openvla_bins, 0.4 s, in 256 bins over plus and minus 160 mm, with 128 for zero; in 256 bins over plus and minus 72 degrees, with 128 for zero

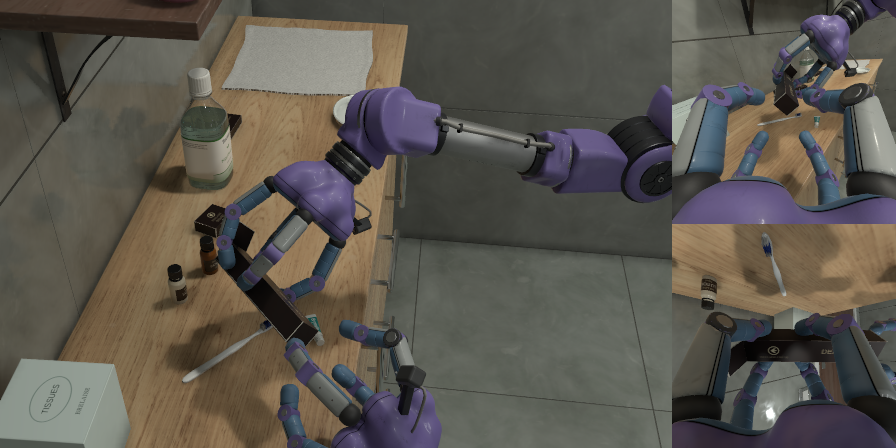R -113 68 1086, -65 75 3, 4 8 -100, 53, tips 0 -38 178, 35 -1 178, -1 35 177, -34 1 178. L -16 166 966, -55 -52 66, 66 -75 -3, 80, tips 0 50 179, 50 0 179, 0 -50 179, -49 0 179. Camera 873, 0 -78 -63

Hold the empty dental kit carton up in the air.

128 128 128 128 128 128 49 128 128 128 128 128 128 128 128 128 128 128 128 111 112 150 126 125 129 104 128 128 128 128 128 128 128 128 128 128 128 128
